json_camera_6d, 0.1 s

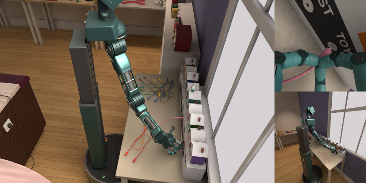R 266 384 1456, 64 63 45, 26 37 -89, 1, tips 0 -11 137, 4 3 134, -10 6 137. Base. Camera 1309, 2 -74 -67
{"arm": {"position": [0.266, 0.384, 1.456], "rotation": [0.725, -0.685, -0.072, 0.262, 0.371, -0.891], "gripper": 0.001, "thumb": [0.000, -0.011, 0.137], "index": [0.004, 0.003, 0.134], "middle": [-0.010, 0.006, 0.137]}, "base": [0.000, 0.000, 0.000]}

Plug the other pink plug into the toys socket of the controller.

{"arm": {"position": [0.270, 0.384, 1.455], "rotation": [0.724, -0.686, -0.071, 0.263, 0.370, -0.891], "gripper": 0.000, "thumb": [0.000, -0.001, 0.131], "index": [-0.003, -0.002, 0.129], "middle": [0.003, -0.001, 0.128]}, "base": [0.000, 0.000, 0.000]}
